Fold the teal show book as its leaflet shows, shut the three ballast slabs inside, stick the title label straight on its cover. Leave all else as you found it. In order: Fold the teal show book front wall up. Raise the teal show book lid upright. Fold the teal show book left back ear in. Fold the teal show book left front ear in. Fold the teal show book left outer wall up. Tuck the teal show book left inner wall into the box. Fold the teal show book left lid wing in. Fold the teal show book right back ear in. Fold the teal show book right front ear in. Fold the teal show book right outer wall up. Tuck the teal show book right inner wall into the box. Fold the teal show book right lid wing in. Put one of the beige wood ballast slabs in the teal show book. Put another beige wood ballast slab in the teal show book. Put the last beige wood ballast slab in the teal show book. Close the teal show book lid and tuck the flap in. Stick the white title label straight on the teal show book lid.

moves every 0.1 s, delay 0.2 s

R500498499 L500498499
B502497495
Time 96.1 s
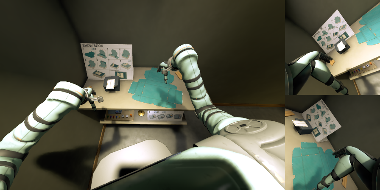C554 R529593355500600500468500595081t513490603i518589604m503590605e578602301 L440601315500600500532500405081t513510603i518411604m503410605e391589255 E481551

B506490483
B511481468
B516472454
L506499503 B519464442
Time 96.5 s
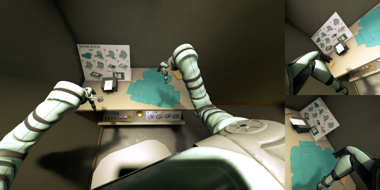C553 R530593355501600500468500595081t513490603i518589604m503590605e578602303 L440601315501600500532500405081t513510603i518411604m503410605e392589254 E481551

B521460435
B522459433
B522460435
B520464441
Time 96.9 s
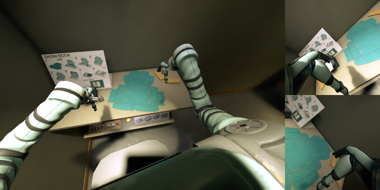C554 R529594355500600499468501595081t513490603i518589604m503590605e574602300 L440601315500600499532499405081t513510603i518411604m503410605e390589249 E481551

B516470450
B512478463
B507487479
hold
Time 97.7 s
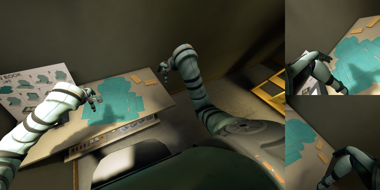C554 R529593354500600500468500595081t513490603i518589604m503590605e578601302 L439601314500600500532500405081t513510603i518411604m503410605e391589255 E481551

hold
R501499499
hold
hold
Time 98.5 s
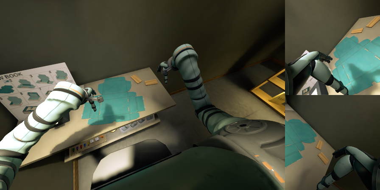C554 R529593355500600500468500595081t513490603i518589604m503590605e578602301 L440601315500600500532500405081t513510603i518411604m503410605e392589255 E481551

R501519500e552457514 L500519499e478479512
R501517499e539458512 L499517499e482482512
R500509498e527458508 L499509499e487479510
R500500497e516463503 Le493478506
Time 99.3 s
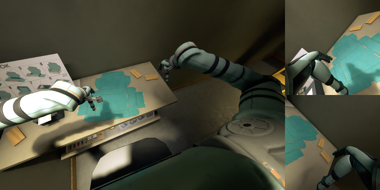C556 R530592351500600500468500595081t513490603i518589604m503590605e608562304 L441600311500600500532500405081t513510603i518411604m503410605e381563257 E481551

E504501
E524505
E554512
E579518
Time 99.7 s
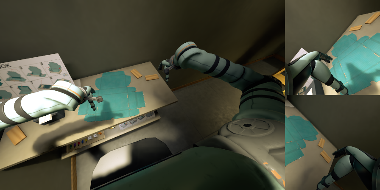C556 R532592350500600500469500595081t513490603i518589604m503590605e608562303 L442600311500600500531500405081t513510603i518411604m503410605e381563259 E482551

E586519
E569516
hold
hold
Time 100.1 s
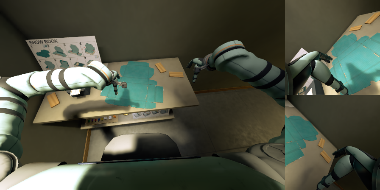C560 R567591336500600500500500600081t513490603i518589604m503590605e625561267 L470598326500600500500500400081t513510603i518411604m503410605e395562295 E500555

hold
hold
hold
hold
hold
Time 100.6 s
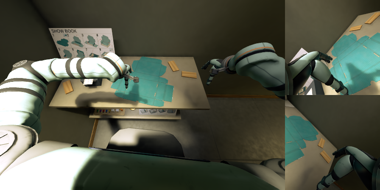C561 R577591329500600500509500600081t513490603i518589604m503590605e628561255 L479598329500600500491500400081t513510603i518411604m503410605e402562305 E506556

R490508511502499500500t500505501i500495501m500495500 L498506515502504499500t500495501i500505501m500505500
R481517524503497500500t500510501i500490501m500489500 L497514532503507499500t500490501i500510501m500511500
R477520529504497500500t500511501i500487501m500488500 L496517539504508499500t500489501i500512501m500512500
R477521529505497500500t500513500i500488500m500488500 L496517539504509498500t500487500i500512500m500512500
R477521527505497500500t500512500i500489500m500488500 L496516537504509498500t500488500i500511500m500512500
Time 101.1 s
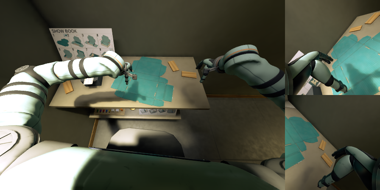C561 R572596336500600502507498600073t513496605i518581606m503582605e625566260 L478602339501600502484502401073t513504605i518419606m503418605e400565304 E506556

R478519526505497500500t500511500i500490500m500489500 L497516536505508498500t500489500i500510500m500511500
R478520527505497500500i500496500m500497500 L497516537505508498500i500504500m500503500
R478521527505497500500t500501500m500499500 L496517538505508498500t500499500m500501500
R478520528505496500500t500502500i500498500m500499500 L496516538505509498500t500498500i500502500m500501500
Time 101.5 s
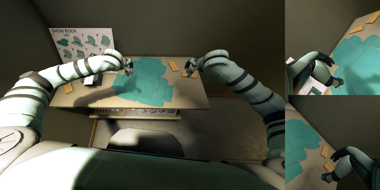C561 R562606349499600508503492600046t513510605i518568606m504569605e615577268 L478610355503600507471508405046t513490605i518432606m503432605e400570301 E506556

R478520528505496500500t501512498i500490499m500494499 L497516538505509498500t500488498i500509499m500506499e509501506
R478520527505497500500t500501500i500498500m500498500 L497516538505508498500t500499500i500502500m500502500
R478521527505497500500t500506499i500496499m500497499 L497516537504508498500t500494499i500505499m500503499
R478520527505497500500t499496500i500504500m500501500 L497516537504508498500t500505500i500497500m500499500
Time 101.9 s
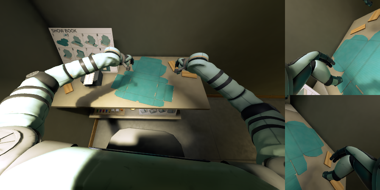C562 R553615361499599514497486599035t513517604i518562605m504566605e605583276 L477618372507599512459514410035t513483604i518437605m503434605e403571302 E506556

R479520526505497500500 L497517536504508498500t500503500
R481521524504497500500m500501501 L497518533504508499500m500499501
R484522520504498500500 L497518529504506499500
R490523512 L498521518504503499500
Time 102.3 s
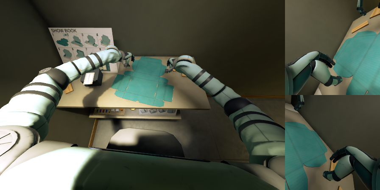C562 R544625374498598519493481598038t513515604i518565605m504566605e593587282 L476626389511598515448519417038t513486604i518435605m503434605e412572306 E506556

R495523504502499500500 L499521507
R498514500 L499513500
hold
hold
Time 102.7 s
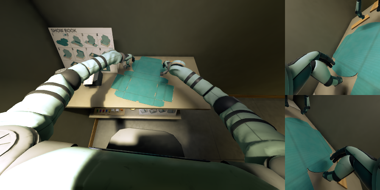C562 R540636378498598522491478597040t512514604i518566605m504566606e585590285 L475636396513598518444522420040t513487604i518435605m503434606e422575308 E506556

hold
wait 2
L501497498
R500496498 L501496497
hold
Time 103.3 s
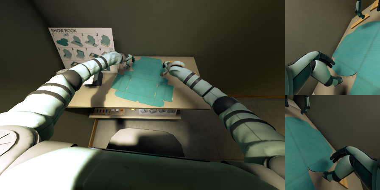C562 R540636379498597522491478597040t512514604i518566605m504566606e584590285 L475636396513597518445522420040t513487604i518435605m503434606e423576308 E506556

L500497498500501500500
R501499499
L501498498
R500502499 L501501498
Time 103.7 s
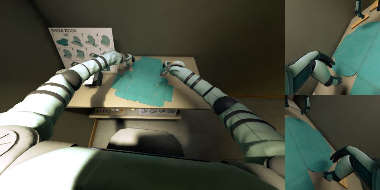C562 R540635379498597522491477597040t512514604i518566605m504566606e585590285 L475636396513597518444522420040t513487604i518435605m503434606e422575308 E506556

R500512499 L501511499
R500519500 L500519500
R500516500 L501516499
R500510498 L500510497
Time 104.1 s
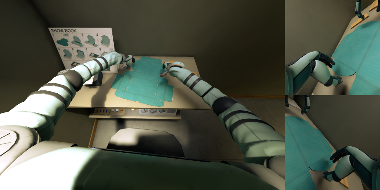C562 R540638379498597522491477597040t512514604i518566605m504566606e584591284 L475638396513598518444522420040t513487604i518435605m503434606e425577308 E506556

R499504493 L499504493
R498501490e503501497 L497500489
R499500492500499500500t500498501 L497500487500498500500
R500500494500497500500 L498500486500497500500t500503501e484496498
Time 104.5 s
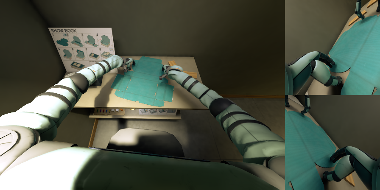C562 R539644378498597522491477597039t512514604i518566605m504566606e582593283 L475644396513598518444522420038t513485604i518435605m503434606e428580307 E506556

R501500495500496500500t501496501 L499500483500496500500t500504501e483498496
R501500494500496500500t501494501 L499501481500496500500t500506501e482505492
R501500493500495500500t500493501 L499501479500495500500t501507501
R501500493500494500500t500493501 L499501478499494500500t501507501
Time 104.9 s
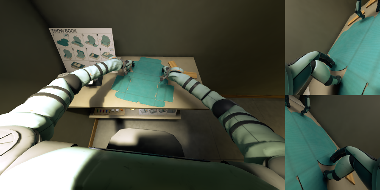C561 R539644376497597522488477597036t513517604i518566605m504566606e585592283 L474644391512597519447522418036t512483604i518435605m503434606e420579306 E506556

R501500493500494500500t499492501 L498501479500494500500t502508501
R501501493500494500500t499492500 L498501479500494500500t502509500
R501501492500494500500t499492500 L499501479500494499500
R501501492500494500500 L499501479501495500500t502508500
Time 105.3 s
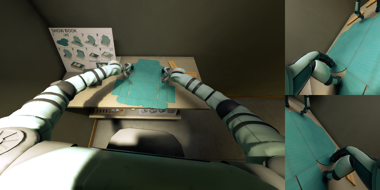C561 R539644373495597522480477595038t513515605i518566605m504566606e588591282 L473644382510598519454522414037t512484605i518435605m503434606e413585300 E506556

R501501493500495500500t500492500 L499501480501495500500
R500501493500496500500 L499501482500495500500t501507501
R500501494500496500500t500492500 L499501485500496500500
R500501495500497500500 L500501488500497500500
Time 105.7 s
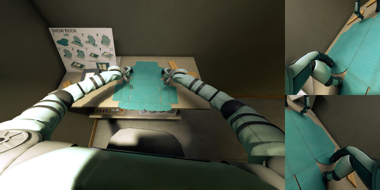C561 R539644371493597522472477593039t513514604i518566605m504566606e592590281 L473644374509597520462522410040t513487604i518435605m503434606e409591293 E506556

R500501497500498500500 L500501492
R501501498
hold
hold
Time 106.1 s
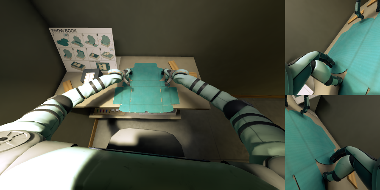C561 R539644369492597521468477592041t512513604i518566605m504566606e593589281 L472644369508598520465522409040t513487605i518435605m503434606e407594289 E506556

R500490496t500488500i500504500m500504500 L502492499t501511499i500496500m500496499
R500480491501499501500t500487500i500505500 L504483497500502500500t501518498i500490500m500491499
R500480476504498502500t500496500m500504500 L512484488498507501500t500515499i500485500m500486500
R499487458506498502500t500503500 L520491476497511503500t499512500i500483500m500483501
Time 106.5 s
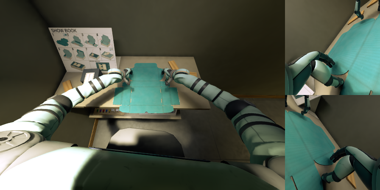C562 R539641368492597521467477592050t513506605i518567605m503568606e595588280 L473642369508598520465521409049t514494605i518433605m503432605e407593289 E506556

R499491451507497503500t500506500 L523496471496513503500t499509499m500485500
R499492450507497503500 L523497471495514503500i500494499
R498492450507497503500 L524498471495514503500i500496499e503491509
R497493451507497503500 L524499472495514503500t500501500m500498500
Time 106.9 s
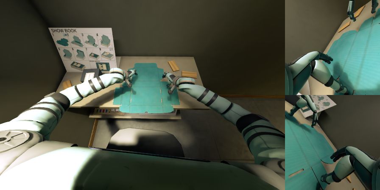C561 R539635351488595530465468588052t513506604i518570605m503571606e604593268 L481639359507599514449515415081t513509604i518414605m503413606e406591291 E506556

R492495452508497504500 L523499472495514503500
R486498453510498505500e497519451 L523499471495513503500
R480501454511499505500 L521500473496513503500
R476503455512499505500 L518504478496511502500
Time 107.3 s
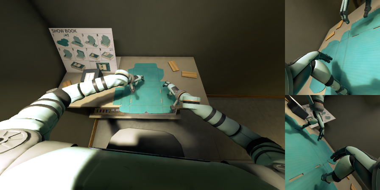C561 R536633330481590540464456582050t513508604i518570605m503571606e608599247 L492639347504600506432507427081t513511603i518411604m503410605e407588294 E506556

R475504457512500505500 L511507487497506501500
R474505457512500506500 L503509494
R473505457513500506500 L500510498500501500500
R475504460512500505500 L499509499
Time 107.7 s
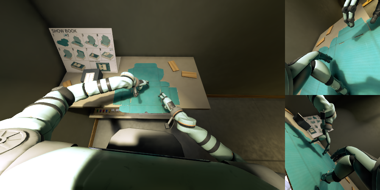C561 R526634312475579555467439572050t513508604i518570605m503571606e599609222 L498642339501600501423502436081t513511603i518411604m503410605e411588297 E506556

R485503474507500503500 L499509500
R494501491 L500509500
L500508500
R501500501
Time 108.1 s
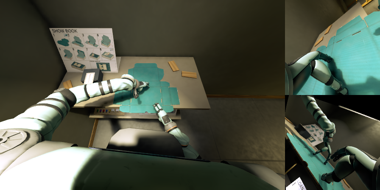C561 R518635299471570565471428563050t513508604i518570605m503571606e578612196 L499645340502600502423503437081t513511603i518411604m503410605e413590297 E506556

hold
hold
Lt501498501
Lm500499502
R500500502 Lt501497501
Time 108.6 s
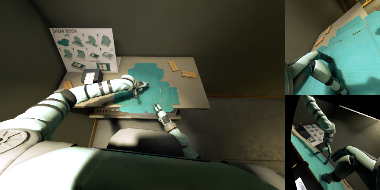C561 R518636299470570565471428563050t513508604i518570605m503571606e577612195 L499646340502600502423503437081t513512603i518411604m503411604e412591296 E506556

hold
hold
R501499502
hold
Lt501497501
